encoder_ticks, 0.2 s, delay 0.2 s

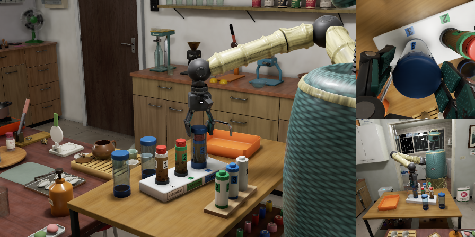R joints 117 36 60 104 109 73 -90, 733 -121 1079, -1 0 -100, 51 86 0, 71. Torso joints 711. Base. Camera -454 936 1616, 74 -60 -29, -63 -78 -1
3380,2457,2730,3232,3289,2876,1023,71,711,0,0,2048

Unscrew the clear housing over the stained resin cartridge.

3424,2435,2670,3234,3323,2835,1558,71,711,0,0,2048
